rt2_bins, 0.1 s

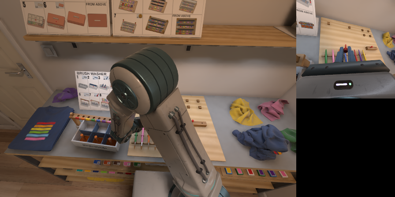R 431 198 204, 75 -34 -56, -10 -90 42, 12. Base. Camera 4 154 802, 69 3 -72, 5 -100 0

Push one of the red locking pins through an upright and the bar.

0 118 138 125 123 118 138 254 128 128 128
